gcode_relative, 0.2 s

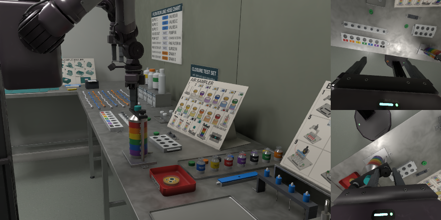R 401 -57 211, 0 0 -100, 49 87 0, 37. L 435 271 366, 0 0 -100, 0 -100 0, 110. Base. Camera 22 -1150 454, 42 88 -23, 90 -43 1

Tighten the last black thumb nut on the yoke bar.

T1 G91 G1 X-0.6 Y0.3 Z-0.4 A0.1 B0.0 C11.8 S19.2
